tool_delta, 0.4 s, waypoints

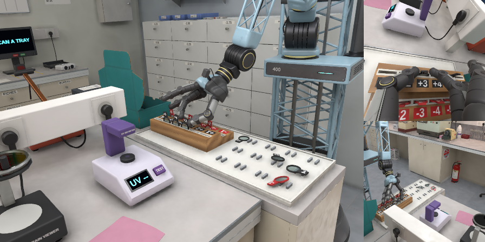R 2 332 925, -69 64 -34, -62 -29 72, 23, tips 0 -25 176, 30 109 169, 0 22 178, -30 109 169. Camera 430, -2 35 94, 100 5 0

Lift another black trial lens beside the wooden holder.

R511483479501497480503t500497500i500515489m500503500r500515489
